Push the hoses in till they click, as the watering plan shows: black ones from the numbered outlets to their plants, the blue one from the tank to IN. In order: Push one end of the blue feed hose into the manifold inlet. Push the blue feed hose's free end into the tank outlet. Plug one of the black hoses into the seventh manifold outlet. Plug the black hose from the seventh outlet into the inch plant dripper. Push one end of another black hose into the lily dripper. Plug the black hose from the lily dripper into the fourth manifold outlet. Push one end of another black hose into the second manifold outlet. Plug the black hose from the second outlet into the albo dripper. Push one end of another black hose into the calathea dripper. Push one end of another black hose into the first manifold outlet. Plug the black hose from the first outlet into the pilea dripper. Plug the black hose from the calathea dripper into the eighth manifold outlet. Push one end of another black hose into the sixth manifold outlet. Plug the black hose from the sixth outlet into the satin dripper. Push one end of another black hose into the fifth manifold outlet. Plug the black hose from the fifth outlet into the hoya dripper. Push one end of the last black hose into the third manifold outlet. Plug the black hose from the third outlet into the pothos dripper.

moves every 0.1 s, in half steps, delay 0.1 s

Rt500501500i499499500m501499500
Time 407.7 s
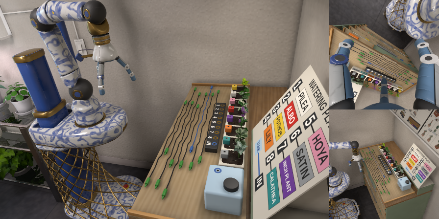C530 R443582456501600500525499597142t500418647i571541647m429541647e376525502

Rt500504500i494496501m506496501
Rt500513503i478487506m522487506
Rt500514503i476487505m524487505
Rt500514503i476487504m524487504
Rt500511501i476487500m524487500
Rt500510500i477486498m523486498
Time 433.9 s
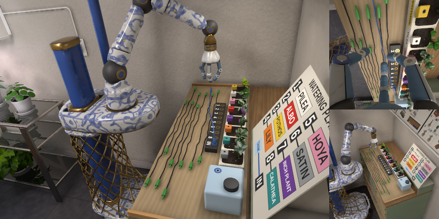C530 R550622533500600498557499418035t500455647i514508647m486508647e477524537

R513508591500570497500
R512522589500570497500
R509552583502564496500
R509578573502556496500
R509584560500546497500
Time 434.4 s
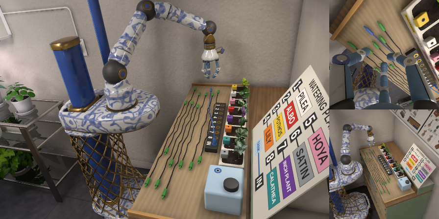C530 R553630557500600498498498400035t500455647i514508647m486508647e478535552

R507576546500536497500
R504560533502526499500
R502544524502520499500
R503524513
R500508503
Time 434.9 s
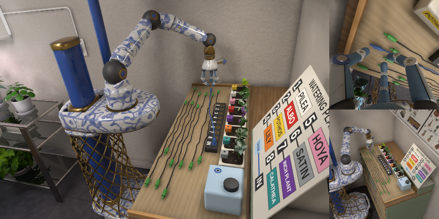C530 R555646567499600497471497404035t500455647i514508647m486508647e482548562

R499500498502500499500
hold
R500502500
R502514496500494500500
R503528495500490500500e508516506
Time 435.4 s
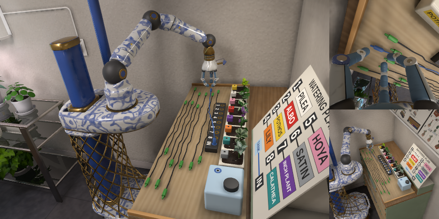C530 R555647567500600498471498404035t500455647i514508647m486508647e482548562

R503534495500490500500
R502530496500492500500
R500524497
R500518500
R500510500
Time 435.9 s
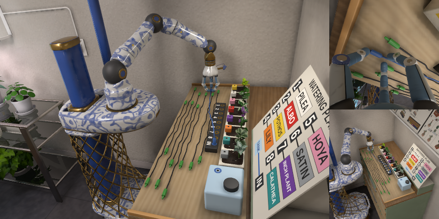C530 R555655566500600498477498403035t500455647i514508647m486508647e484552563

Rt500501500
hold
Rt500502500i499500500
hold
Rt500503499
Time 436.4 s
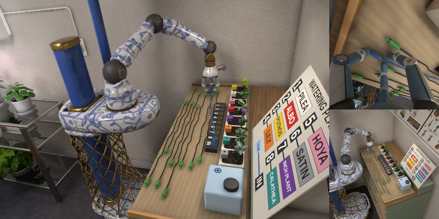C530 R555656567500600498477498403034t500455647i513508646m486508647e484553563

hold
R500502500t500501499
R500504500t500499500
Rt500497501i501500500
Rt500496502i502501501
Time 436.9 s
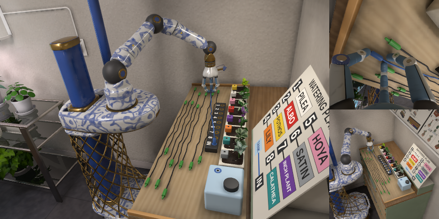C530 R555656567500600498477498403033t500457646i513507646m486508647e484553563

Rt500495502
Rt500496502i503501502
Rt500498501i502502501
Rt500502499i496498500m504498500
Rt500505498i496499500
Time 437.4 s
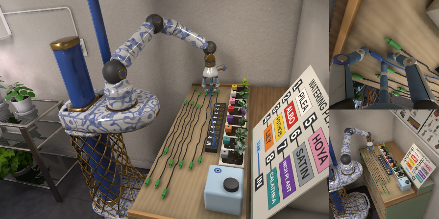C530 R555656567500600498477498403038t500451648i515508647m487508647e484553563

Ri495499500m504498500
Rt500505498i495498499
Rt500504498i497498499m502499500
Rt500502499
Rm502499500
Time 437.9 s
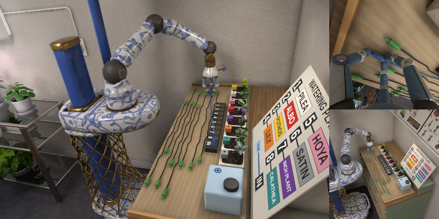C530 R555656567500600498477498403027t500458645i510506647m490505647e485553563

Rt500497502m503498499
Rt500496503m504498499
hold
Rt500497502m504499498
hold
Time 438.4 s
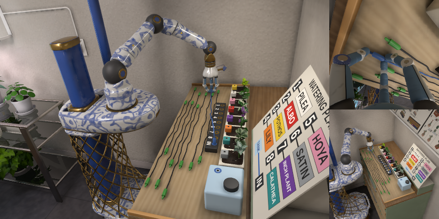C530 R555656567500600498477498403028t500454648i510505647m492504647e485553563

Rt500500499m503500498
R499500498504500499500m502501498
R499498496517500496500t500500498m501502499
R498494491530500493500t500501498
R497492490536500491500t500502499
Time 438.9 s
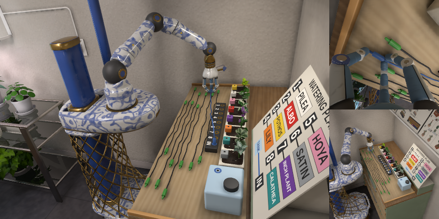C530 R555656567502600507477507403029t500453647i510506647m491505646e485551561

R497494490538500492500m501500500
R497494490539500494500
R497494490540500492500e526472429
R495492491540500492500m501500500e526480429
R495492494539498494500
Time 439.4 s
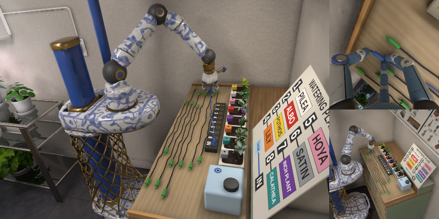C530 R555654565510591540479542412028t500455646i510506647m491505646e491540544

R496492493539498494500
R496494493540500492500t500500501
R496494493538500492500
R498494494533500493500
R499496498520500496500
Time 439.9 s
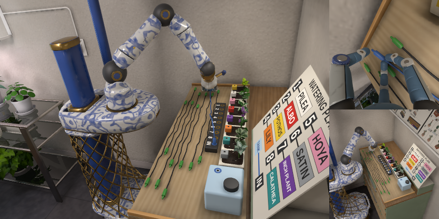C530 R555651564516571568484570430028t500455647i510506647m491505647e498539527

hold
R500498500
hold
hold
hold
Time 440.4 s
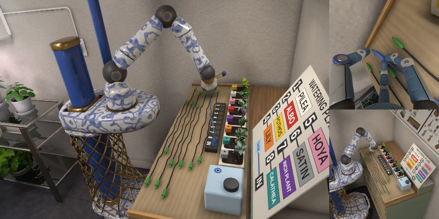C530 R555650564517567572485574435028t500455647i510506647m491505647e500540523

Rt500510500i497498499m502499500
Rt500504503
Rt500504503
Rt500504502i497499499m503499499
Rt500506501m505498499
Rt500507501i495499499m506498499
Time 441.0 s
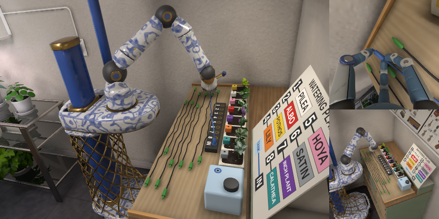C530 R555650564517567572485574435022t500462650i510505648m492504647e500540523

Rt500508501i492498498m507498498
Rt500509500i491499497m506499497
Rt500510499i489499495m505500497
Rt500511498i489501495m503502498
Rt500511497m503502498
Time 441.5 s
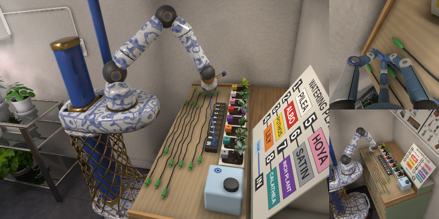C530 R555650564517567572485574435013t500475650i509504648m492504647e500540523

Rt500511497m504502498
Rt500508497i496496498m504497498
R500490500t500509496i492493495m510494495
R500476500
R500464500498500501500
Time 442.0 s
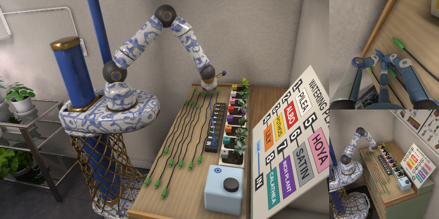C530 R555649564517567572485574435004t500488646i508504648m491504647e500540523

R499456498496500501500i491495495
R499460498488500502500
R500470497481500505500
R502476496475500505500
R502474496473500505500
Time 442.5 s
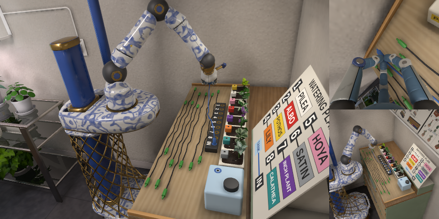C530 R554640563515575565483567427002t500490645i508503647m492503647e493532525

R500474497474500506500
R500478497474500506500
R500482497478500505500
R500484497483500504500
R500488497487500503500
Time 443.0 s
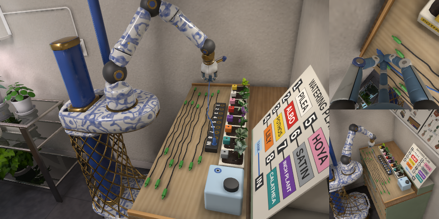C530 R554635562511587547480548415002t500490645i508503647m492503647e485528531

hold
hold
hold
R499478490500502500500
R497454481498504501500
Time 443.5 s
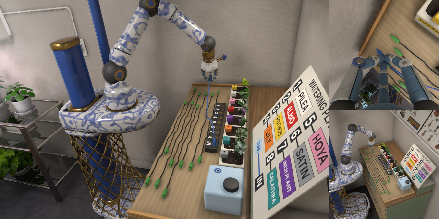C530 R554634561510590543479544413002t500490645i508503647m492503647e484528534

R494434468498504504500
R494424455498506507500
R491438427493512511500e475476482
R486462399490516513500e485484479
R482482385492516515500e498490476
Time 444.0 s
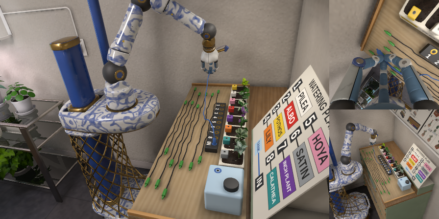C530 R552618547508592539471540413002t500490645i507503647m492503647e477521529

R481494378490518516500e505496475
R481498378490518516500e511500475
R481500378489518515500e515504477
R481500378487520516500
R482500375486520514500
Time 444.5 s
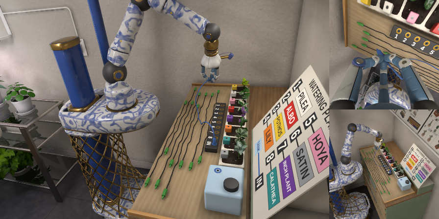C530 R547616515502595530452528417002t500490645i507503647m492503647e477520522

R483500376487518513500
R482500375487518513500
R481500378487520513500
R481500380486520512500
R483500379486520512500
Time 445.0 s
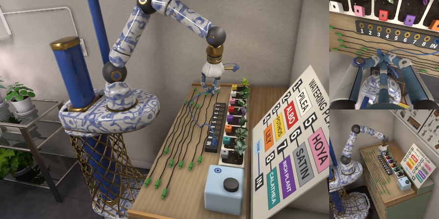C530 R543616482496598520435513425002t500490645i507503647m492503647e484523515

R481498378486520512500e540530470
R483500379485518510500
R483500379485518510500
R483500379485520510500
R483500379484520508500
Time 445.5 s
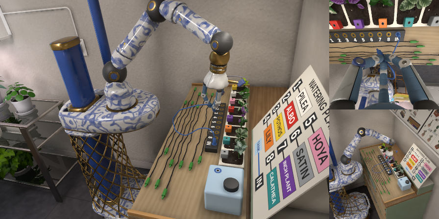C530 R538616449488599510422497437002t500490645i507503647m492503647e494530505

R483498379484518506500
R483498379484518506500
R483500379484520508500
R484502381484520508500
R485502382484518506500
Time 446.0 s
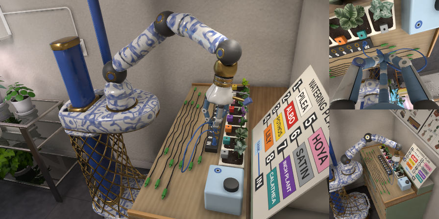C530 R533616416481598500413483454002t500490645i507503647m492503647e502542488

R485502385484516503500
R486512402484514503500
R489522421487512503500
R494530445491508502500
R499532467494504499500
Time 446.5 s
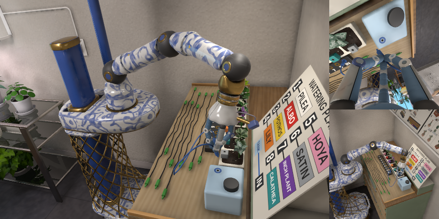C530 R529620390476597491408474469002t500490645i507503647m492503647e502556468

R501520486496502498500
hold
hold
hold
hold
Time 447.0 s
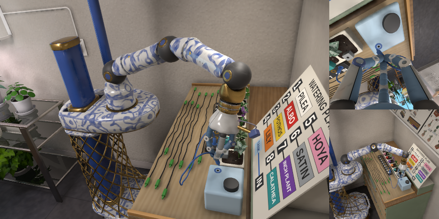C530 R529623387476597490408474471002t500490645i507503647m492503647e502560464

hold
hold
hold
hold
hold
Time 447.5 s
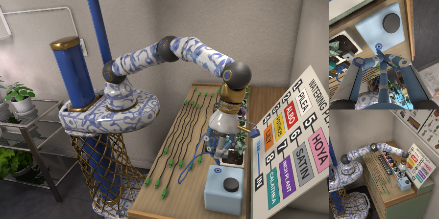C530 R529623387477597489408474471002t500490645i507503647m492503647e502560465

hold
R498500494
R495500488
R497500490
hold
hold
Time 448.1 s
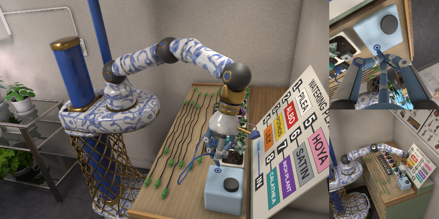C530 R528623385477597489408474471002t500490645i507503647m492503647e502561463

hold
hold
R503506497
R505512496
R502514499
R497510503
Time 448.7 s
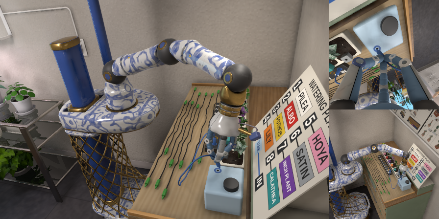C530 R529624385477597489408474471002t500490645i507503647m492503647e502562462

R495506504
R496506501
R497508500
R498506501
R498504501
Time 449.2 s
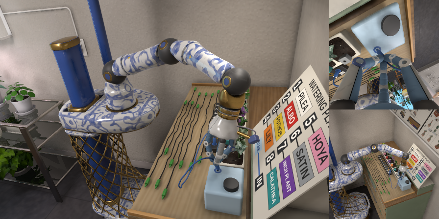C530 R528627385477597489408475471002t500490645i507503647m492503647e502562463

hold
hold
hold
R503502500507500486500e495494497
R506504501512500474500
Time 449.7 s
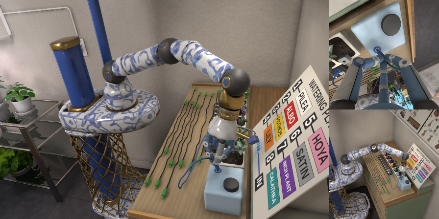C530 R528627385477597489408474471002t500490645i507503647m492503647e503562463

R506506501516500469500m509496495
R507510502516500469500
R506514501509500480500
R506518501
R506522501m509497496
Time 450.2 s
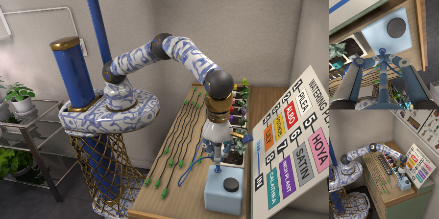C530 R529627386499600499405499470001t500490645i507502647m491503646e498556461

R504526499
R504530499
R506532501
hold
hold
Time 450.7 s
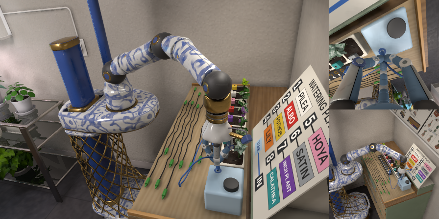C530 R529627386500600499405500470001t500491644i507503646m491503646e498556461

R513530500
R517530502
R516530500
hold
hold
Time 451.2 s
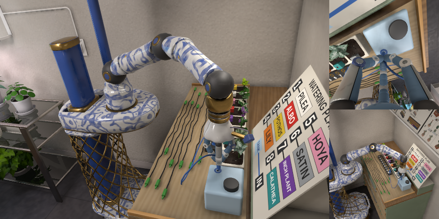C530 R531627386500600499405500470002t500490645i507502646m491503646e498557461

hold
R500532500503500500500
R496532498
hold
R500530500
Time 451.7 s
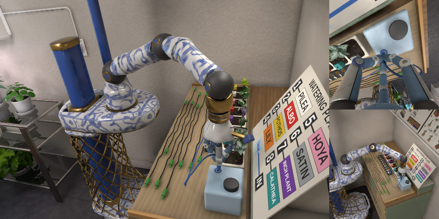C530 R530627386500600499405500469002t500489645i508502646m491502645e498557460

hold
hold
hold
R502532499
hold
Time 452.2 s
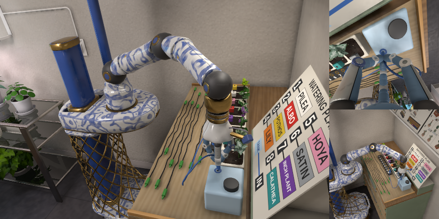C530 R530627386500600499405500470002t500490645i508502646m491502645e498556461

hold
hold
hold
R507532499
R510532499
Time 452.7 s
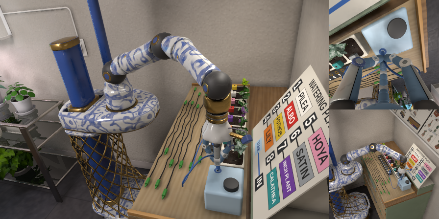C530 R529628386500600499405500470002t500490644i507502646m491503646e498556461

R508532501
R504532502
R501532502
R500532500
hold
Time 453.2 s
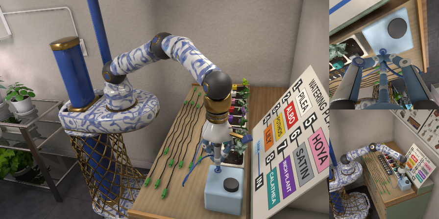C530 R529628386500600499405500470002t500490644i508502646m491503646e498556461

R503530497
R506530495
R507530496
R508530501
R508530504
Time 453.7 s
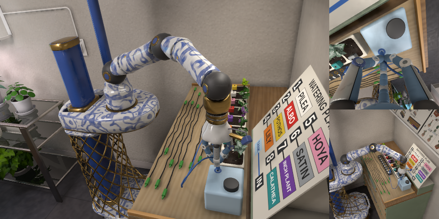C530 R529628385500600499405500470002t500491644i508503646m491503646e498556460

R508530504
hold
hold
R511530501
R514532501
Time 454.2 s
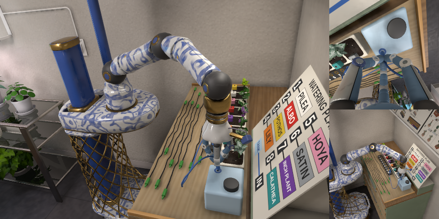C530 R529628386500600499405500470002t500491644i508503646m491503646e498556460

hold
R508532501
hold
hold
R500532497
